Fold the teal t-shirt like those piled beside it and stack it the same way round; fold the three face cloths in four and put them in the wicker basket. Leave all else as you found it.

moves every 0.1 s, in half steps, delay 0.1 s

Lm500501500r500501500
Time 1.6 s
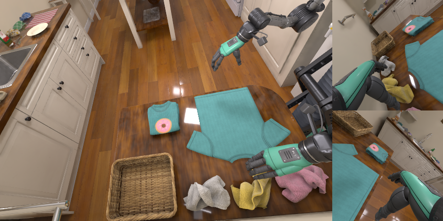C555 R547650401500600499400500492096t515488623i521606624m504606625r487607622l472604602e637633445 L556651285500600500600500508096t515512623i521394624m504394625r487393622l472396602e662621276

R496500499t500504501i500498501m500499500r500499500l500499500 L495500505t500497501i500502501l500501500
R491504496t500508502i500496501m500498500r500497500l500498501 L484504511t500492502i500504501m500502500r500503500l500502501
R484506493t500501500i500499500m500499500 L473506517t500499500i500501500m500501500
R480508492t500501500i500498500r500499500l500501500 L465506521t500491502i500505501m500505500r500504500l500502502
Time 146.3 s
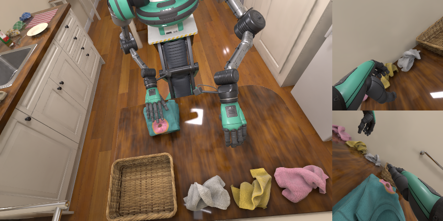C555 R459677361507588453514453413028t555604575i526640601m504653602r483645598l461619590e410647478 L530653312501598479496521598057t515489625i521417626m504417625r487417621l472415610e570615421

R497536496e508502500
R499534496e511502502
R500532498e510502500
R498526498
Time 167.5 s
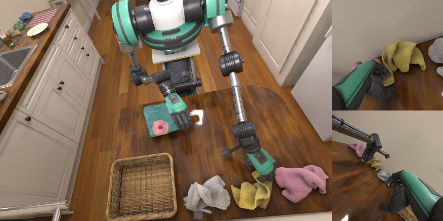C555 R492662338515592465537462415057t515511625i521582625m504583625r488584621l472585609e424669427 L556689286504600494444507583031t515476624i521430625m504430625r487430621l473428609e548641394

L506504499
L506504499498504498500
L506504499498504498500
L504506499498502498500
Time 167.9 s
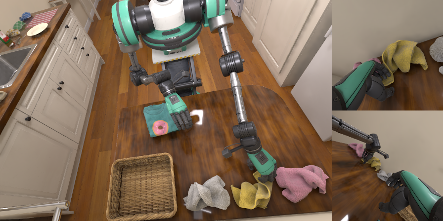C555 R492662338515592465537462415057t515511625i521582625m504583625r488584621l472585609e424669427 L558690285505600493446509584031t515476624i521430625m504430625r487430621l473428609e549642395

L504504499
L502504500
hold
hold
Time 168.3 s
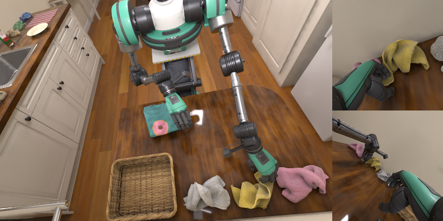C555 R492662338515592465537462415057t515511625i521582625m504583625r488584621l472585609e424669427 L558691285505600492447510584031t515476624i521430625m504430625r487430621l473428609e550642395

hold
Li499499500m500499500
hold
L500502500
hold
L500502500m500499501
hold
hold
hold
L500504500i501500500
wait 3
L502502498498502498500t500499500m500500501r500503500l500503500
L502500498t501494499i500503500m500502500r500506500l500505500
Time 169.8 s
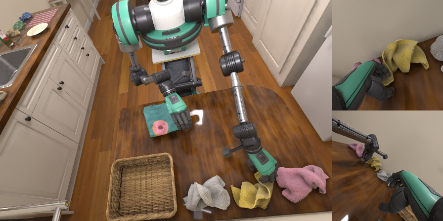C555 R492661338515592465537462415057t515511625i521582625m504583625r488584621l472585609e424669427 L558691285505599491447510584032t515476624i521430625m504430625r487430621l473428609e549642395

L504500497498502498500t500498500i500502500r500501500l500502500
L504500497498500498500t500497500r500504500l500504500
L502502498498500498500t501487497i499507498m500504499r500503500l500503500
L502500498498500498500t500497500i500504500m500504500
